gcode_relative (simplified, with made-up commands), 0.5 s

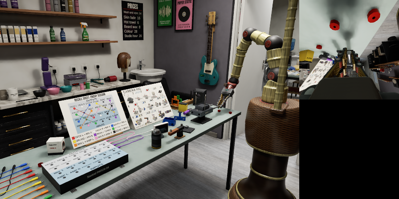R 418 20 79, 8 76 -64, -99 11 0, 13. Base. Camera -265 1743 629, 62 -74 -27, -77 -64 -1

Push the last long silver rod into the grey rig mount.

G91 G1 X1.8 Y12.5 Z-0.7 A0.0 B0.0 C0.0 S6.4
